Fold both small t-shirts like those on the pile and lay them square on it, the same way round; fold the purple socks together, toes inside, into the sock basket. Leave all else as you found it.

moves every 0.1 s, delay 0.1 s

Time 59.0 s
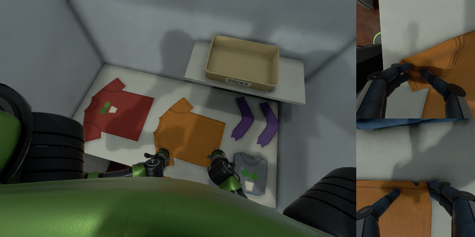C566 R548718280500600501473501404057t500461645i512535647m488535647e586637192 L483718282500600500526500597019t500518645i512483646m488482646e397637248

Ri500497500m500497500
Rt500507499i500493499m500494499
Rt500509499i500492499m500492499
Rt500507499
R500500500t500504500
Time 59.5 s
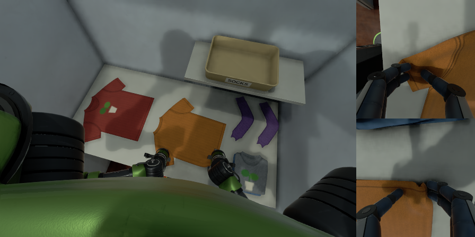C566 R548718280500600501473501404042t500469644i512528646m488528646e586637192 L483718282500600500526500597019t500518645i512483646m488482646e397637248

Ri500498500m500498500
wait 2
R500496500t500507499i500494499m500494499
R499492500t500518495i500486497m500486497
R499489500t500527490i500479494m500479494
R497488500t500525489i500479493m500479493
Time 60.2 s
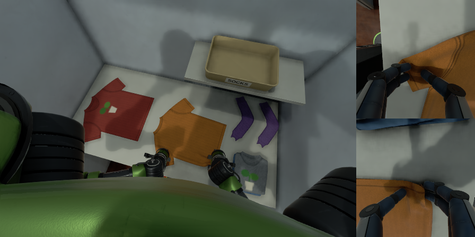C566 R548717280500600501473501404021t500481642i512519644m488519644e586637192 L483718282500600500526500597019t500518645i512483646m488482646e397637248

R496491500t500514495i500486496m500486496 L500501500
R493494500t500502502i500495500m500495500
R488498501t500496504i500500502m500500502
R484499502t500495504i500501502m500501502
R481500502t500494504i500502502m500502502 L500501500500501500500
